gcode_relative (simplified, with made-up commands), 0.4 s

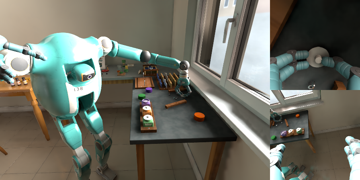R 318 -265 427, 57 52 -64, 59 -80 -13, 126, tips 0 -75 146, 12 74 147, -12 74 147. L 477 600 7, 6 -1 -100, 98 -17 6, 22, tips 0 20 130, 12 -20 131, -12 -19 132. Base. Camera 851 -380 523, -60 68 -41, 76 64 -5

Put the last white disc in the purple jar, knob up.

T2 G91 G1 X-3.2 Y-7.9 Z36.0 A0.2 B0.2 C3.0 S21.2
T2 M100 (thumb) 0.0 0.9 -1.0
T2 M100 (index) 0.0 3.7 -0.3
T2 M100 (middle) 0.0 0.7 -0.5
